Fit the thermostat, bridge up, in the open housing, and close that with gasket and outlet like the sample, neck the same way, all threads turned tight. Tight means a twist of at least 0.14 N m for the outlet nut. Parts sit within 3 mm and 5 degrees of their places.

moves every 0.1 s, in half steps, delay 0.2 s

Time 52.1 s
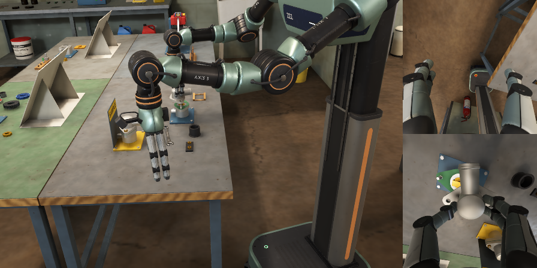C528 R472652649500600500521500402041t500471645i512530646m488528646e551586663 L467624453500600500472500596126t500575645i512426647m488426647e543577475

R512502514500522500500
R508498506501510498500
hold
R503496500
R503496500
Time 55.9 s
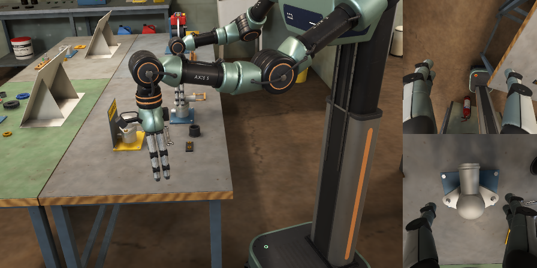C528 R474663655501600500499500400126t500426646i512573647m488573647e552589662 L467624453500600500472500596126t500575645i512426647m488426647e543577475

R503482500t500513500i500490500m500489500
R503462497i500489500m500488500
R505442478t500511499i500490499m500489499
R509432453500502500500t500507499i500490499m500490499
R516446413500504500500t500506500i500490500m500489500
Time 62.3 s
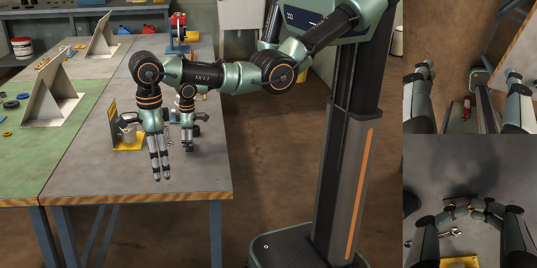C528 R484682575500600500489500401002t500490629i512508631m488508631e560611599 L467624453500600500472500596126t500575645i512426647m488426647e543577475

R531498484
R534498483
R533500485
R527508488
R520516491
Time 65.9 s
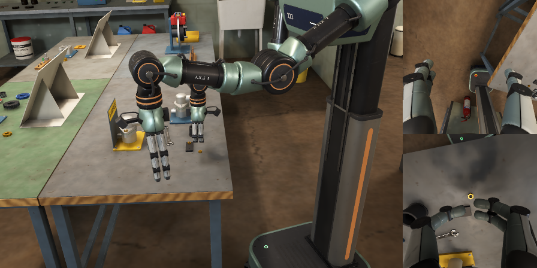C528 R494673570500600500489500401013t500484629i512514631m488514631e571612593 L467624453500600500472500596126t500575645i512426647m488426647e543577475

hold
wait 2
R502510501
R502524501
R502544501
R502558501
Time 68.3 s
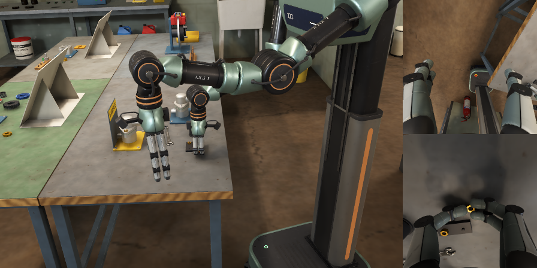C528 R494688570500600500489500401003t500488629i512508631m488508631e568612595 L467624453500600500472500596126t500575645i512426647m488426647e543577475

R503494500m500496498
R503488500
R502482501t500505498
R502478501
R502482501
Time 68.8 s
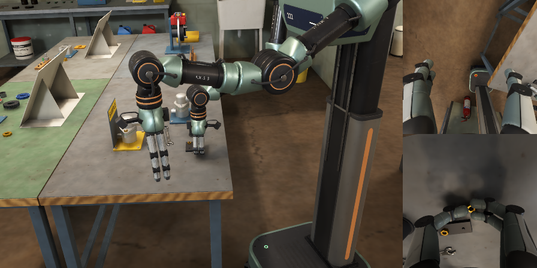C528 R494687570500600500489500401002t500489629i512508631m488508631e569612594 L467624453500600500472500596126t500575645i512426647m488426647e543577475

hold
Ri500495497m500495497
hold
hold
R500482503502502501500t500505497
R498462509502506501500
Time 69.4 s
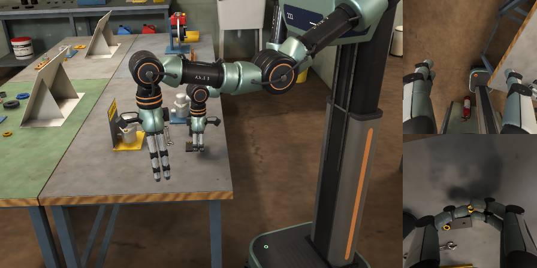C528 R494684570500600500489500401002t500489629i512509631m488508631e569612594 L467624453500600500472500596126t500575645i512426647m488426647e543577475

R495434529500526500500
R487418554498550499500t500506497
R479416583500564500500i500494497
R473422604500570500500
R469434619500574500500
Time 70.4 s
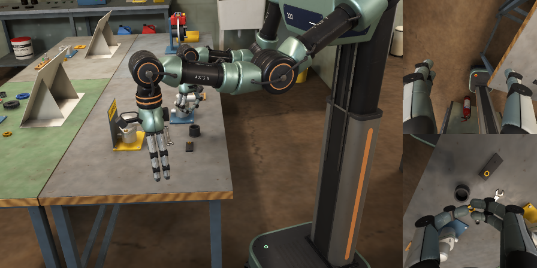C528 R484656608500600500416500445002t500490629i512509631m488508631e558606637 L467624453500600500472500596126t500575645i512426647m488426647e543577475

R470486624500566500500
R472496611500556500500
R481506582499536502500
R491510544499514502500
R499508517
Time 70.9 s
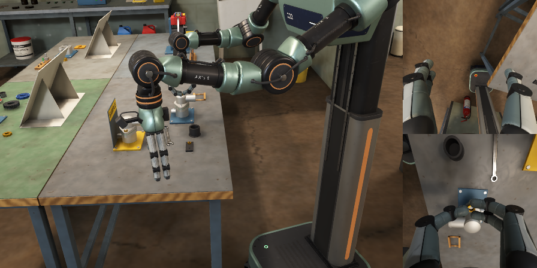C528 R475653640500600500400500500002t500490629i512509631m488508631e553591660 L467623453500600500472500596126t500575645i512426647m488426647e543577475

R499502504
hold
R503498500
R503498500
hold
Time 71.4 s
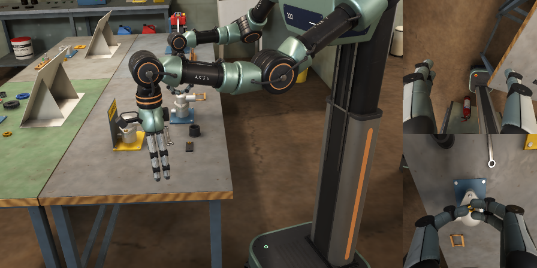C528 R475655643500600500400500501002t500490629i512509631m488508631e553590660 L467624453500600500472500596126t500575645i512426647m488426647e543577475

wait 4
R504496498
hold
hold
hold
R503510500
R504526501
R506544499
R503552500
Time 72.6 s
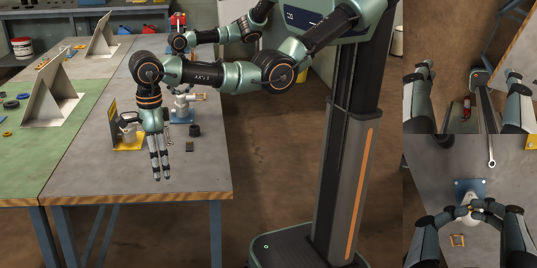C528 R475656643500600500400500501002t500490629i512509631m488508631e553591659 L467624453500600500472500596126t500575645i512426647m488426647e543577475

R504546498
R504530498
R503518500502502501500
R503512500502506501500
R503506500500518500500
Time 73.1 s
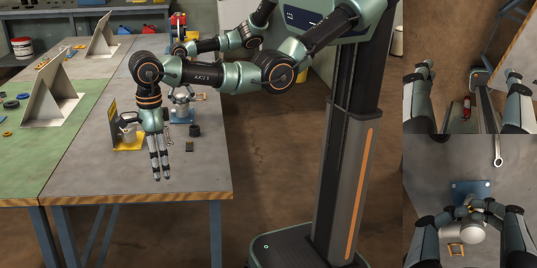C528 R475667643500600500400500501002t500490629i512509631m488508631e553596654 L467624453500600500472500596126t500575645i512426647m488426647e543577475

R503502500500528500500
R504502498500532500500
R504502498500528500500
R503502500500518500500
hold
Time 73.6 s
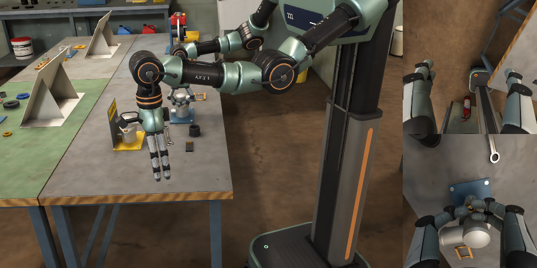C528 R475668643499600500402499519002t500490629i512509631m488509631e553596654 L468624453500600500472500596126t500575645i512426647m488426647e543577475

hold
Rt500504498i500496498m500496498
Rt500501499i500499499m500498499
R504500501t500499500i500501500m500501500
Rt500498500i500502500m500502500
Rt500496500i500504500m500504500
Rt500495500i500505500m500505500
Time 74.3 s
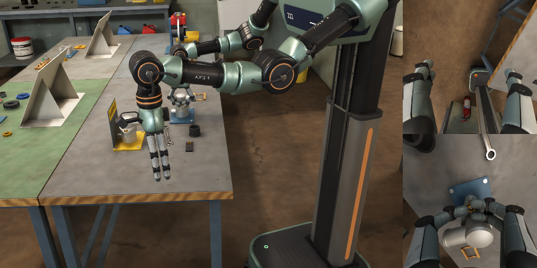C528 R475668643499600500403499525003t500489629i512509631m488509631e554596654 L467624453500600500472500596126t500575645i512426647m488426647e543577475

R503498500t500488501i500515500m500513500
Rt500485501i500518499m500516500
Rt500488501
Ri500507500
hold
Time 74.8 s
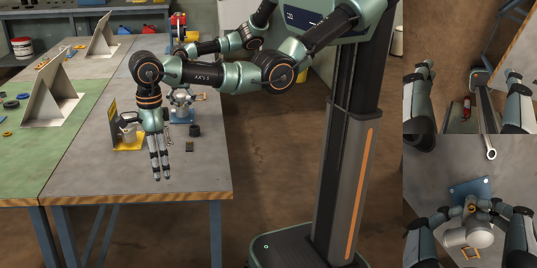C528 R475668643499600500403499525031t500475630i512524630m488523631e554596654 L467623453500600500472500596126t500575645i512426647m488426647e543577475

hold
Rt500500499
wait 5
R503496500500502500500
R499498502500510500500
R496498505501518498500
R495498503500516500500
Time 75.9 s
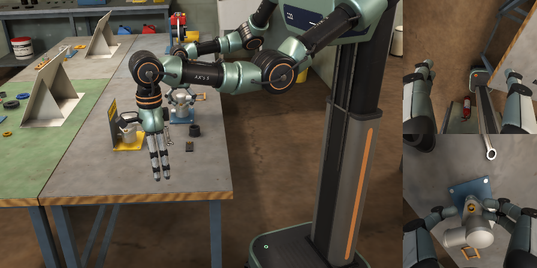C528 R475668643499600500403499526040t500471629i512529631m488528631e553596654 L467624453500600500472500596126t500575645i512426647m488426647e543577475

R496498502500508500500
R497498503
R497498503500502500500
hold
hold
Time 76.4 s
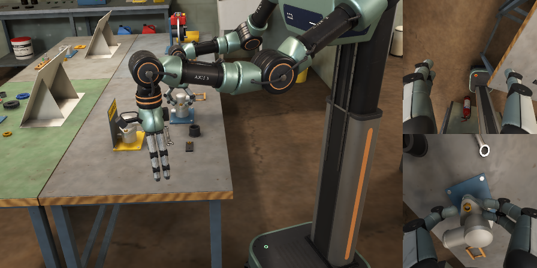C528 R473669644500600500406500534040t500471629i512529631m488528631e552596653 L467624453500600500472500596126t500575645i512426647m488426647e543577475

hold
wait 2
R495500516
R487504528
R484504520
R486502502
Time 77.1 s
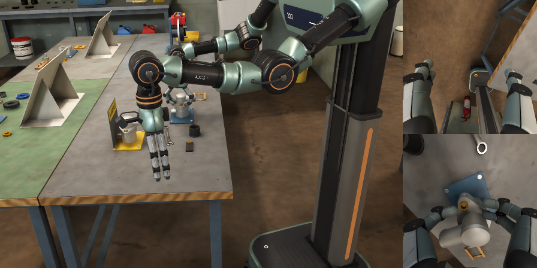C528 R472669647500600500406500535040t500471629i512529631m488528631e550595653 L467624453500600500472500596126t500575645i512426647m488426647e543577475

R496500489
R504498483
R505498478t500500501
R500498474
R490496477
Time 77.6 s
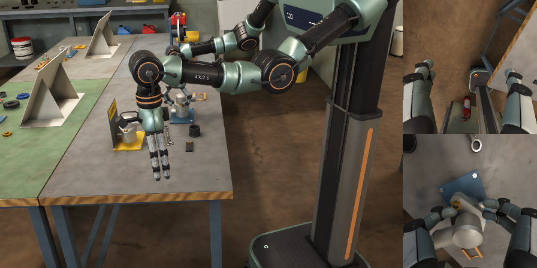C528 R471670646500600500406500535041t500470629i512529631m488528631e549596651 L467623454500600500472500596126t500575645i512426647m488426647e543577475

R485498480t500502500
R480498489
R480498497t500504499
R488496496
R502492491t500504499
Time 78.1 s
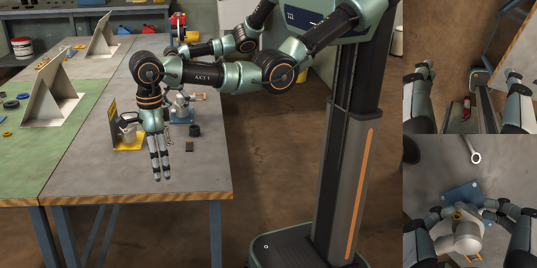C528 R467670642500600500406500535043t500469630i512529631m488528631e545597647 L467624453500600500472500596126t500575645i512426647m488426647e543577475

R527492498t500503499
R544492512t500501500
R531496532t500499500
R507502542
R490506528
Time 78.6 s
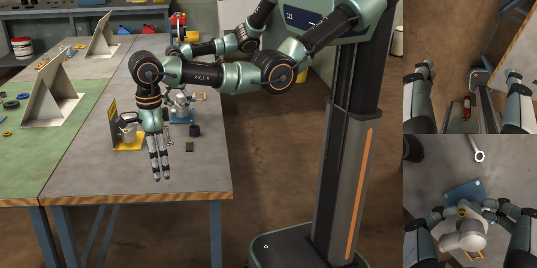C528 R472669644500600500406499535039t500472629i512529631m488528631e550596652 L468623453500600500472500596126t500575645i512426647m488426647e543577475

R486504504
R494500488
R505498481
R504498475
R499498476
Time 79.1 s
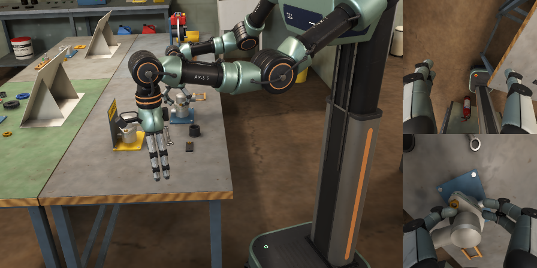C528 R470670647500600500406500535041t500470629i512529631m488528631e549596651 L467623453500600500472500596126t500575645i512426647m488426647e543577475

R490498477
R484498482
R480498489
R480498497t500503500
R488494496t500504500
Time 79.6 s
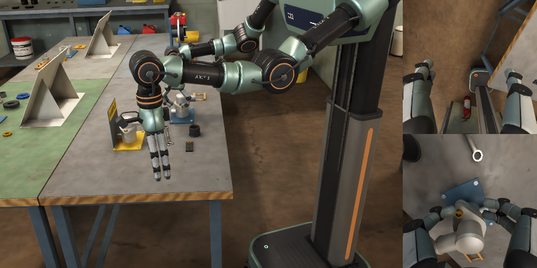C528 R468670642500600500406500535043t500469630i512529631m488528631e546597648 L468624453500600500472500596126t500575645i512426647m488426647e543577475

R500492490
R525492497t500503500
R543494514t500501500
R532496533t500499500
R509500543
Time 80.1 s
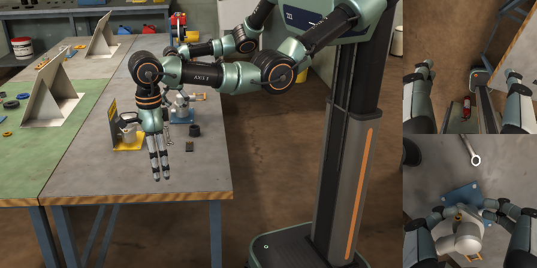C528 R470669642500600500406500535039t500472630i512529631m488528631e549597650 L467624453500600500472500596126t500575645i512426647m488426647e543577475

R490504528
R486504504t500499500
R494502488
R505498481
R503498477
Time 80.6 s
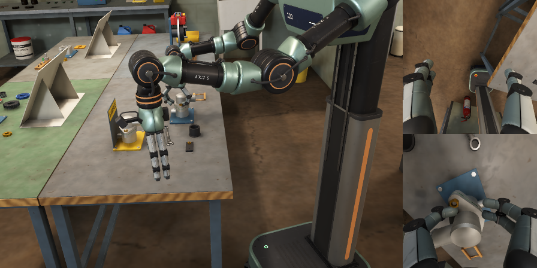C528 R470670648500600500406500535041t500470629i512529631m488528630e548595652 L467624453500600500472500596126t500575645i512426647m488426647e543577475

R499498476
R490498477t500501500
R485498480
R479498488t500503500
R480498497
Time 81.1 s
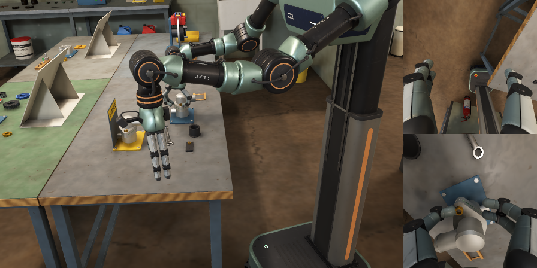C528 R469670643500600500406500535043t500469630i512529631m488528631e547597649 L468623453500600500472500596126t500575645i512426647m488426647e543577475

R488496496t500504499
R500494490t500505499
R522492498
R543494514t500501500
R532496533t500499500
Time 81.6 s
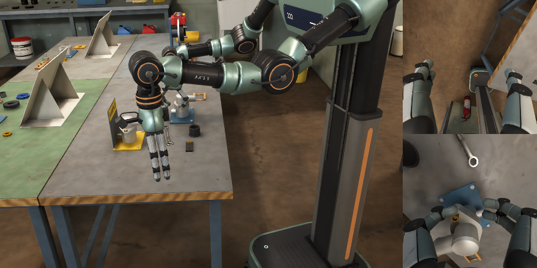C528 R468669641500600500406500535039t500472629i512529631m488528631e547597647 L467624453500600500472500596126t500575645i512426647m488426647e543577475

R509500543t500498500
R492502527
R486504504
R493500489
R504498483
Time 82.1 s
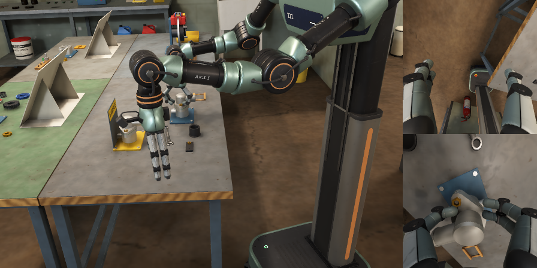C528 R470670648500600500406500535040t500471629i512529631m488528630e548595652 L467623454500600500472500596126t500575645i512426647m488426647e543577475

R506498477t500501500
R500498474
R490498477t500502500
R484498482
R480498489
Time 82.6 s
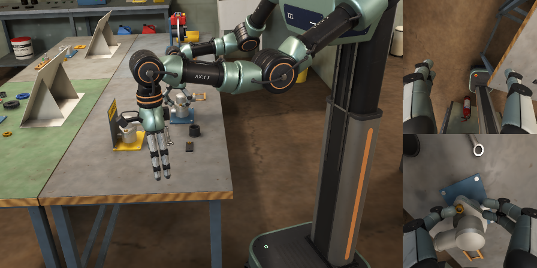C528 R470670644500600500406500535042t500469630i512529631m488528631e548597649 L468623453500600500472500596126t500575645i512426647m488426647e543577475

R480498497t500504500
R488496496
R499492492t500505500
R526492503
R546492516t500500499
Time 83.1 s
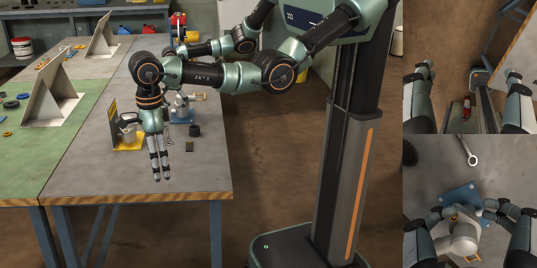C528 R466669641500600500406500535039t500472630i512529631m488528631e545597646 L467624453500600500472500596126t500575645i512426647m488426647e543577475

R540494517t500498500
R523496513
hold
hold
hold
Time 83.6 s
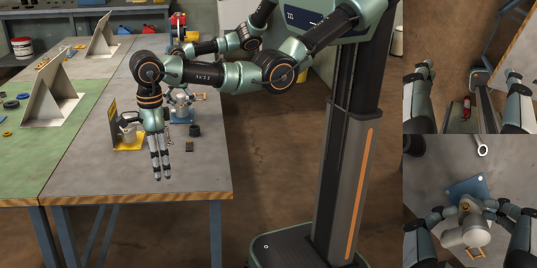C528 R473669645500600500406500535040t500471630i512529631m488528631e551596653 L468623454500600500472500596126t500575645i512426647m488426647e543577475

hold
R497500513
R490502528
R485502522
R486502504
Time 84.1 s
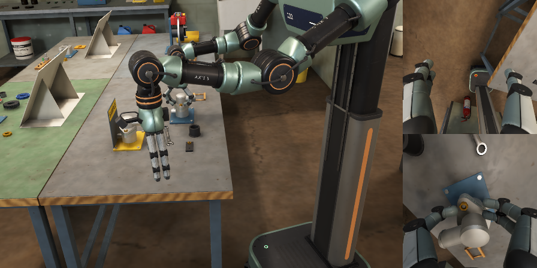C528 R472669647500600500406500535040t500471630i512529631m488528631e550595653 L468623453500600500472500596126t500575645i512426647m488426647e543577475

R496502489
R504498483
R504498475
R498498473
R490498477
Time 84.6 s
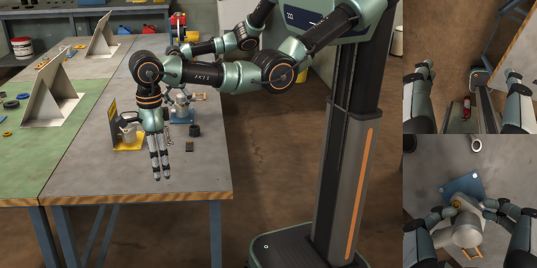C528 R471670646500600500406500535041t500470630i512529631m488529631e549596651 L468623454500600500472500596126t500575645i512426647m488426647e543577475

R484498482
R482498491t500503499
R480498497
R488496496t500504499
R502492491
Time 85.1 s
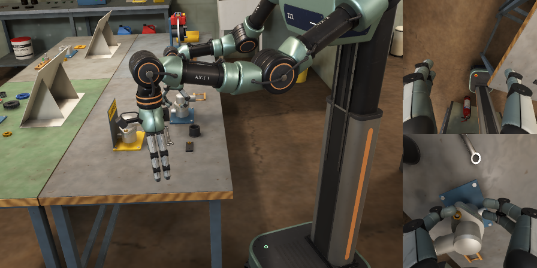C528 R467670642500600500406500535042t500469630i512529631m488528631e545597647 L467624453500600500472500596126t500575645i512426647m488426647e543577475

R527492498t500503499
R544492512t500501500
R532496531t500499500
R509502543
R491504531
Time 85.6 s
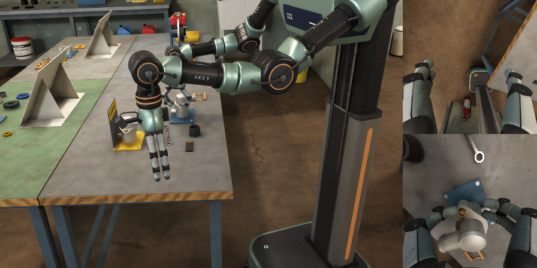C528 R472669645500600500406499535039t500472629i512529631m488528631e550596652 L468623453500600500472500596126t500575645i512426647m488426647e543577475

R485504506
R494500488
R503498480
R504498475t500500501
R499498476
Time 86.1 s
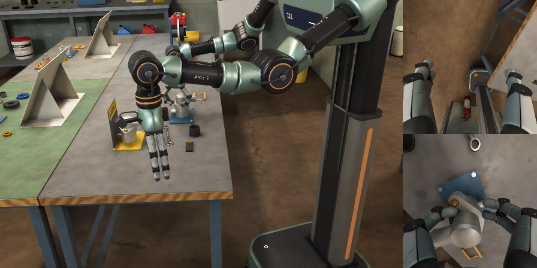C528 R470670647500600500406500535041t500471629i512529631m488528631e549596651 L467623454500600500472500596126t500575645i512426647m488426647e543577475

R490496477
R484498482t500502500
R480498489
R481498495
R488496496t500504499
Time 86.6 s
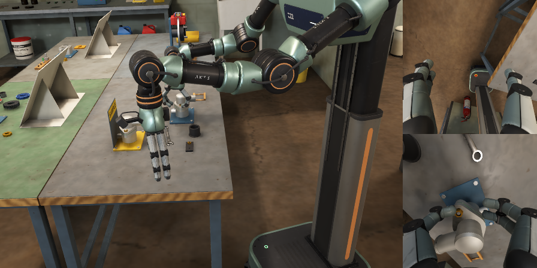C528 R468670642500600500406500535043t500468630i512529631m488528631e546597648 L468624453500600500472500596126t500575645i512426647m488426647e543576475

R500494490t500504499
R527492498t500504499
R544492512t500501500
R532496533t500499500
R507502542
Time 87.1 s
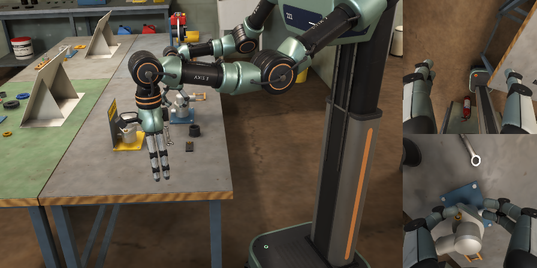C528 R470669642500600500406500535038t500473629i512529631m488528631e549597650 L467624453500600500472500596126t500575645i512426647m488426647e543577475

R490504528
R486504504t500499500
R494500488
R505498481
R503498477
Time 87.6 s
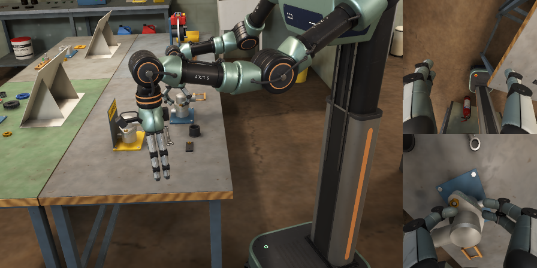C528 R470670648500600500406500535040t500471629i512529631m488528630e548595651 L467624453500600500472500596126t500575645i512426647m488426647e543577475

R499498476
R490496477
R485498480
R480498489t500503500
R480498497
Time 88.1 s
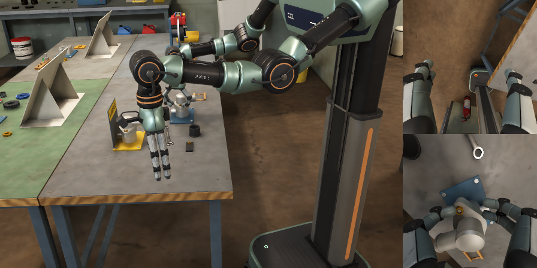C528 R469670643500600500406500535043t500468630i512529631m488528631e547597648 L468623453500600500472500596126t500575645i512426647m488426647e543577475

R488496496t500504500
R502492491t500505500
R522492498
R541494513t500501499
R533496532
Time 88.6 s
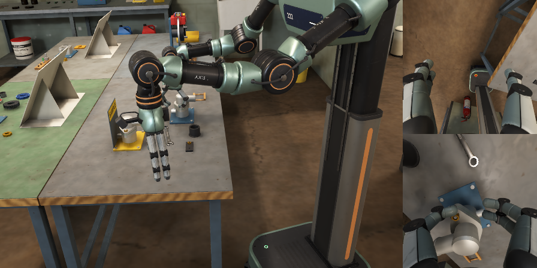C528 R468669641500600500406500535039t500472630i512529631m488528631e547597647 L467624453500600500472500596126t500575645i512426647m488426647e543577475

R509500543t500498500
R492504529t500499500
R486504504
R494500488
R502498481
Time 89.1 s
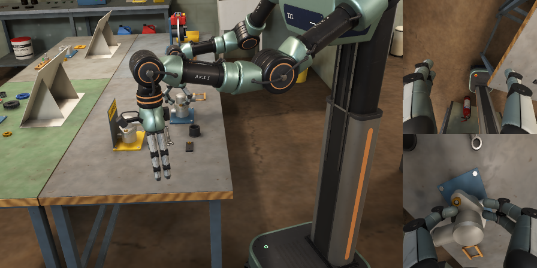C528 R470670648500600500406500535040t500471630i512529631m488527630e548595652 L467623454500600500472500596126t500575645i512426647m488426647e543577475

R503498477
R499498476
R490498477m500501501
R485498480
R480498487t500503500
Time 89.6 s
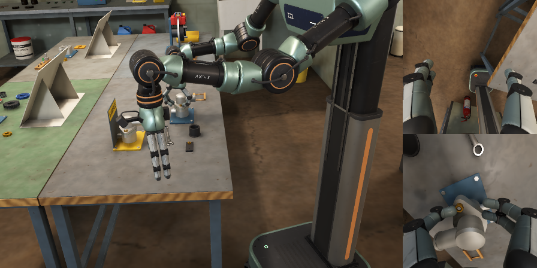C528 R470670644500600500406500535042t500469630i512529631m488528631e548597649 L468623454500600500472500596126t500575645i512426647m488426647e543577475

R480498497
R488496496t500504500
R502492491t500504499m500500499
R526492503t500504499
R545492518t500501500
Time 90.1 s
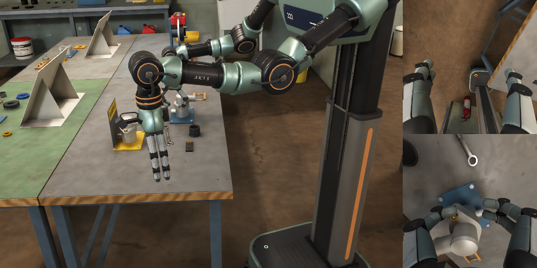C528 R466669641500600500406500535040t500472630i512529631m488528631e545597646 L467624453500600500472500596126t500575645i512426647m488426647e543577475

R539494518t500499500
R522498515t500498500
R507498503
Rt500499500
hold
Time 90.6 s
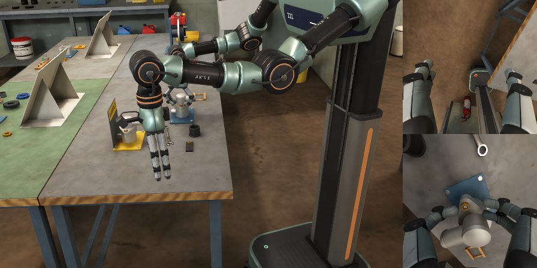C528 R473669644500600500406500535040t500471629i512529631m488528630e551596652 L468623454500600500472500596126t500575645i512426647m488426647e543577475

hold
R496500515
R490502528
R485504522
R486504502
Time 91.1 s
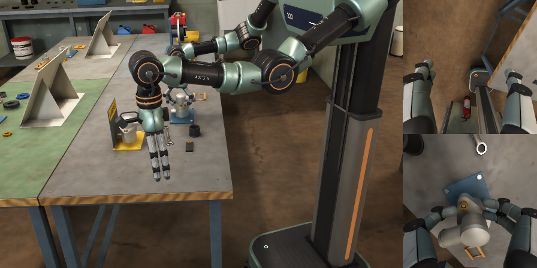C528 R471669648500600500406500535040t500471629i512529631m488528630e550595653 L468623453500600500472500596126t500575645i512426647m488426647e543577475

R494500488
R504498483m500500501
R503498477
R497498475t500501500
R490498477
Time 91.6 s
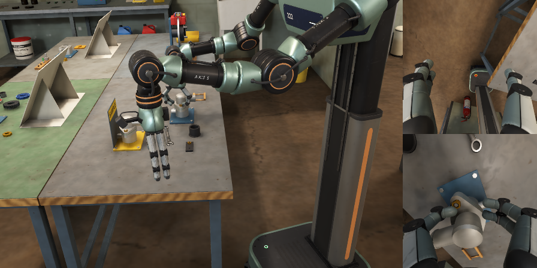C528 R470670646500600500406500535041t500470630i512529631m488528630e549596651 L468623454500600500472500596126t500575645i512426647m488426647e543577475

R485498483
R480498489t500503500
R480498497t500504500
R489496494
R502492491t500504499
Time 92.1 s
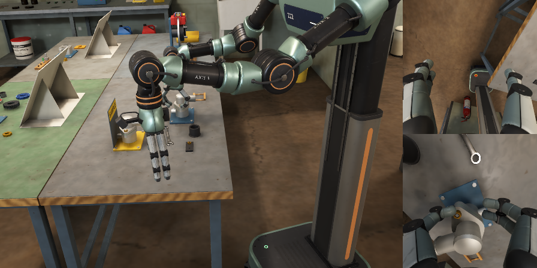C528 R467670642500600500406500535042t500469630i512529631m488528631e545597647 L467624453500600500472500596126t500575645i512426647m488426647e543577475

R527492498t500503499
R543492514t500500499
R533496532t500499500
R509502543t500498501
R492504529
